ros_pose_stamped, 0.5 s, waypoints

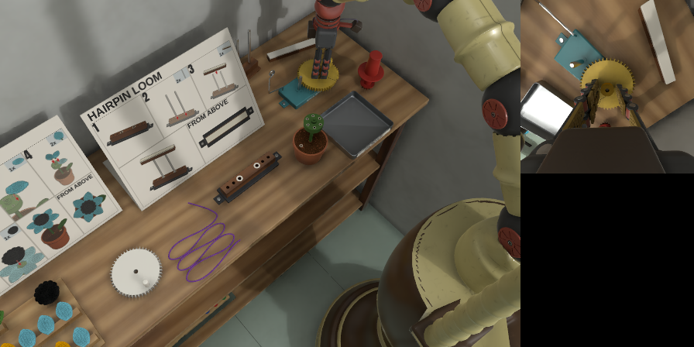R 746 -43 62, -1 0 -100, 86 -50 -1, 35. Base. Camera -13 569 1145, 42 -24 -87, -47 -88 1
pose: {position: {x: 0.7457, y: -0.0434, z: 0.0620}, orientation: {x: -0.867, y: -0.498, z: 0.003, w: 0.001}}
gripper: {position: 0.0355}
base: {forward: 0.0000, left: 0.0000, turn_left: 0.000}

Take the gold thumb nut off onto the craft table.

pose: {position: {x: 0.7455, y: -0.0433, z: 0.0623}, orientation: {x: -0.997, y: 0.078, z: 0.005, w: -0.002}}
